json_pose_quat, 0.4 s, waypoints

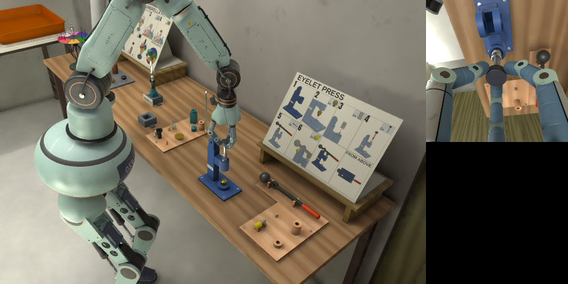R 407 54 936, 0 0 -100, 99 17 0, 23, tips 0 -20 146, 16 9 147, -17 9 147. Camera 536 -975 1689, -13 80 -59, 98 17 1
{"arm": {"position": [0.407, 0.054, 0.936], "rotation": [0.002, -0.644, -0.765, 0.001], "gripper": 0.023, "thumb": [0.000, -0.020, 0.146], "index": [0.016, 0.009, 0.147], "middle": [-0.017, 0.009, 0.147]}}

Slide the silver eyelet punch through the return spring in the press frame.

{"arm": {"position": [0.407, 0.054, 0.902], "rotation": [0.002, -0.644, -0.765, 0.000], "gripper": 0.008, "thumb": [0.000, -0.012, 0.143], "index": [0.005, 0.003, 0.141], "middle": [-0.006, 0.002, 0.141]}}
